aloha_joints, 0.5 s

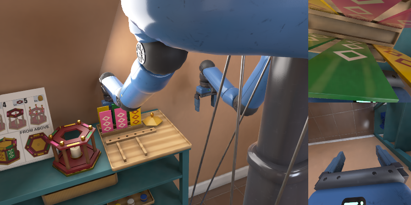R joints 6 21 88 0 -108 -6, 554 -264 828, 0 0 -100, 0 100 0, 94. L joints 0 44 47 0 -97 -3, 653 218 822, -10 0 -99, 5 100 0, 14. Torso joints 649. Base. Camera -410 458 1450, 82 -36 -44, -42 -91 -5
[0.002, 0.765, 0.820, -0.004, -1.688, -0.053, 0.15, 0.102, 0.362, 1.530, 0.000, -1.892, -0.102, 1.00, 0.649, 0.000, 0.000, 0.000]

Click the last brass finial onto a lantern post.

[0.004, 0.684, 1.189, 0.001, -1.848, -0.054, 0.00, 0.102, 0.361, 1.532, 0.000, -1.893, -0.102, 1.00, 0.649, 0.000, 0.000, 0.000]
